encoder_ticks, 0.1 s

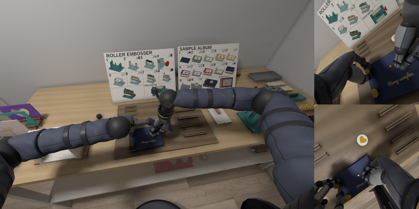R joints 78 36 -94 107 83 -76 143, 446 -48 48, -23 68 -70, 23 -66 -72, 0, tips 16 42 124, 24 52 125, 5 47 122, -10 41 60, -21 40 55. L joints 65 30 -86 119 30 -91 88, 475 49 50, 1 -1 -100, -100 -2 -1, 15, tips 15 -30 125, 24 -57 126, 7 -63 125, -10 -40 66, -21 -39 59. Torso joints 661. Base. Head -10 46. Camera 130 -15 574, 69 -12 -72, -17 -98 0
2939,2456,977,3270,2992,1189,3673,0,16,42,124,24,52,125,5,47,122,-10,41,60,-21,40,55,2790,2390,1065,3404,2386,1013,3050,15,15,-30,125,24,-57,126,7,-63,125,-10,-40,66,-21,-39,59,661,0,0,2048,1934,2569

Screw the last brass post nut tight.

2936,2457,976,3269,2991,1191,3671,0,16,46,122,23,50,124,6,51,125,-10,41,60,-21,40,54,2793,2394,1061,3405,2387,1024,3033,0,15,-38,123,24,-56,125,6,-58,124,-10,-40,64,-21,-39,57,661,0,0,2048,1933,2569
